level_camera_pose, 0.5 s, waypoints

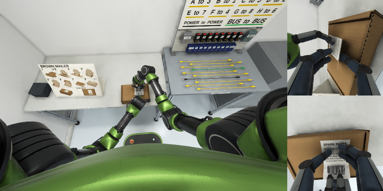R -41 808 457, -1 100 4, 100 0 8, 15, tips 0 -17 146, 12 16 146, -12 15 147. L -41 795 388, -5 53 85, 3 85 -53, 19, tips 0 19 146, 12 -17 147, -12 -17 146. Base. Camera 1678, 0 91 42, 100 0 0
R490702364499600504600500508015t500500500i500500500m500500500 L490699347495553585503585447019t500500500i500500500m500500500 B500500500

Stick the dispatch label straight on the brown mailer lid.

R490704364499600504600500508025t500496502m500510504 L490698341495553585503585447005t500495497 B500499500
